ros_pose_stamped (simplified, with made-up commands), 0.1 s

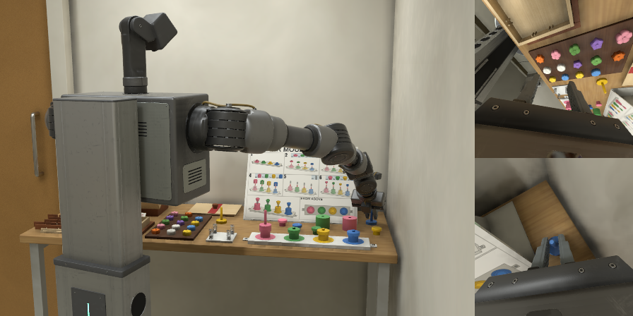R 792 -486 33, 65 -2 -76, -3 -100 0, 19. L 408 192 144, -14 -42 -90, 95 -31 0, 54. Base. Camera -1122 -853 574, 89 42 -17, 43 -90 -1
right_pose: {position: {x: 0.7915, y: -0.4857, z: 0.0326}, orientation: {x: 0.938, y: -0.014, z: 0.345, w: 0.003}}
right_gripper: {position: 0.0186}
left_pose: {position: {x: 0.4081, y: 0.1920, z: 0.1436}, orientation: {x: 0.787, y: 0.575, z: -0.183, w: 0.130}}
left_gripper: {position: 0.0543}
base: {forward: 0.0000, left: 0.0000, turn_left: 0.000}

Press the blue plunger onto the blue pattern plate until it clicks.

right_pose: {position: {x: 0.7919, y: -0.4861, z: 0.0290}, orientation: {x: 0.938, y: -0.014, z: 0.346, w: 0.003}}
right_gripper: {position: 0.0025}
left_pose: {position: {x: 0.4083, y: 0.1922, z: 0.1438}, orientation: {x: 0.787, y: 0.575, z: -0.183, w: 0.130}}
base: {forward: 0.0001, left: 0.0000, turn_left: 0.000}
